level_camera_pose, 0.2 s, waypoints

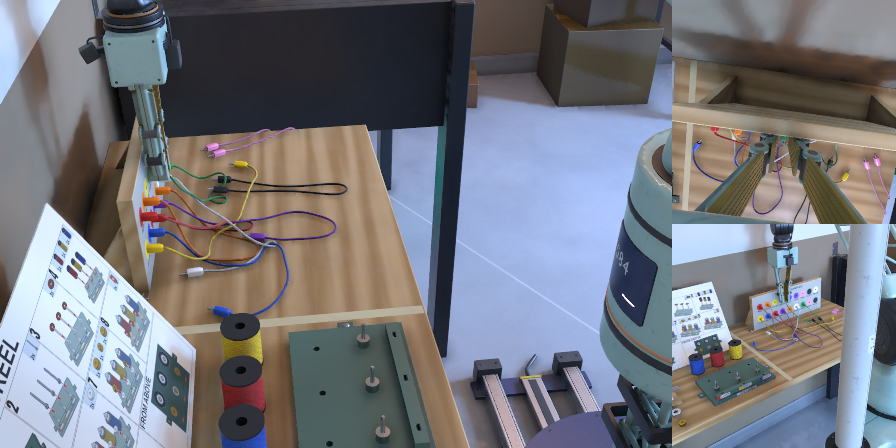R -308 631 1135, 0 100 1, -11 -1 99, 19. Base. Camera 766, -1 56 83, 100 2 0
R423658534500600501489499599019 B500500500

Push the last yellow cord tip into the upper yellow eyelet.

R425655534500600501489499599022
